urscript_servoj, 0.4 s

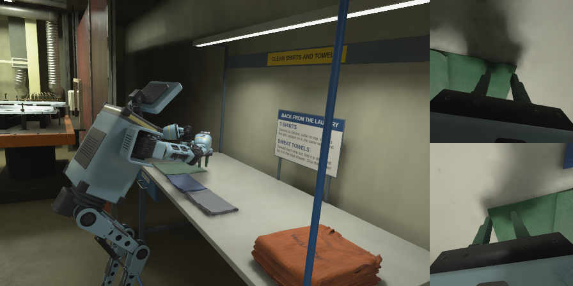R joints 103 -5 -55 52 -126 102 144, 620 16 846, 1 6 -100, -99 13 0, 41. L joints 105 29 -63 65 -112 100 -66, 648 261 846, 1 1 -100, 99 -12 1, 41. Torso joints 349. Base. Camera -528 -1572 1404, 60 77 -20, 79 -61 6
servoj([1.7923, -0.0908, -0.9525, 0.9051, -2.2042, 1.7809, 2.5144]) # right
rq_move(160) # right
servoj([1.8323, 0.5097, -1.1042, 1.1366, -1.9462, 1.7445, -1.1588]) # left
rq_move(160) # left
set_torso([0.349])
set_base([0.000, 0.000, 0.0000])

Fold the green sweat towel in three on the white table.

servoj([1.8005, -0.1383, -0.9744, 0.7290, -2.2204, 1.6820, 2.4239]) # right
servoj([1.8208, 0.4443, -1.1286, 0.9890, -1.9722, 1.6715, -1.2321]) # left
set_base([0.000, 0.000, -0.0002])
